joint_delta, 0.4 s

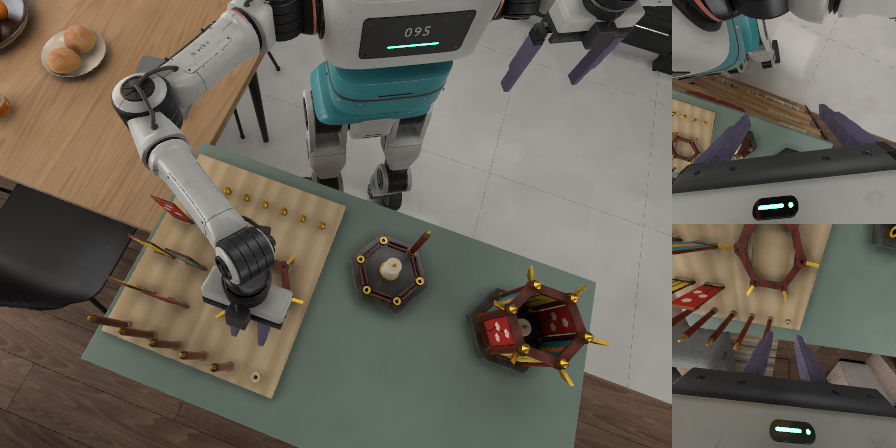R joints 97 50 -90 80 -103 85 -122, 608 -371 1029, 30 -15 -94, 47 88 0, 41. L joints 124 61 -73 130 136 -112 81, 241 236 1183, 0 0 -100, 0 100 0, 128. Torso joints 391. Base. Camera 674 -260 1772, -32 10 -94, 16 99 5

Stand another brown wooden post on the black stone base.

R480496503365499457383505
